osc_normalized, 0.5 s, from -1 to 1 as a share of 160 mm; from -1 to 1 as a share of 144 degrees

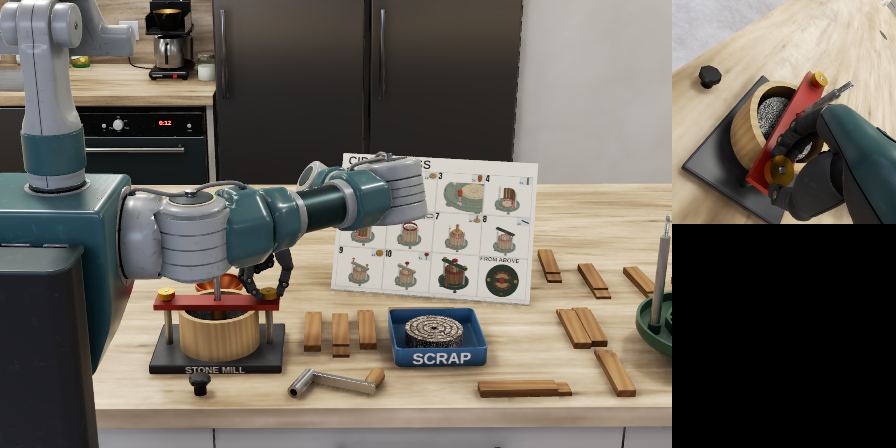R 540 -217 127, 1 -1 -100, -11 99 -1, 23, tips 11 27 124, 24 63 124, 7 66 124, -10 42 56, -22 42 51. Base. Camera -1107 -382 879, 94 2 -35, 2 -100 0

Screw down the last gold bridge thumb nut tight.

[-0.001, 0.005, -0.010, -0.009, 0.004, -0.299, 0.87, 0.028, 0.011, -0.005, 0.000, 0.003, 0.003, -0.007, -0.011, 0.000, 0.004, 0.007, -0.008, 0.000, 0.000, 0.000, 0.000, 0.000, 0.000]
